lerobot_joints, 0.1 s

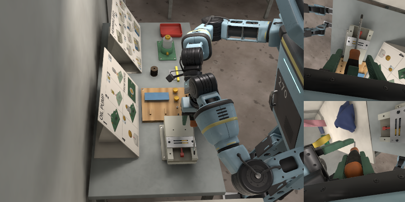R joints 89 29 -71 102 98 -57 -113, 453 42 275, 1 77 -64, 0 -64 -77, 29. L joints 92 22 -65 98 -95 106 163, 453 70 262, 0 -9 -100, 100 0 0, 60. Torso joints 497. Base. Camera 667 791 1193, -5 -66 -75, -100 5 3
{"right_j1.pos": 88.6, "right_j2.pos": 28.9, "right_j3.pos": -71.0, "right_j4.pos": 101.9, "right_j5.pos": 98.1, "right_j6.pos": -57.0, "right_j7.pos": -113.3, "right_grip.pos": 26, "left_j1.pos": 92.5, "left_j2.pos": 22.4, "left_j3.pos": -65.4, "left_j4.pos": 98.1, "left_j5.pos": -95.1, "left_j6.pos": 106.4, "left_j7.pos": 163.2, "left_grip.pos": 55, "t1.pos": 496.9, "forward.pos": 0.0, "left.pos": 0.0, "turn_left.pos": 0.0}

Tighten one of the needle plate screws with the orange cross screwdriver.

{"right_j1.pos": 88.6, "right_j2.pos": 28.9, "right_j3.pos": -71.0, "right_j4.pos": 102.0, "right_j5.pos": 98.1, "right_j6.pos": -57.0, "right_j7.pos": -113.3, "right_grip.pos": 0, "left_j1.pos": 94.3, "left_j2.pos": 22.8, "left_j3.pos": -66.3, "left_j4.pos": 97.9, "left_j5.pos": -93.4, "left_j6.pos": 106.0, "left_j7.pos": 163.4, "left_grip.pos": 55, "t1.pos": 496.8, "forward.pos": 0.0, "left.pos": -0.1, "turn_left.pos": 0.0}
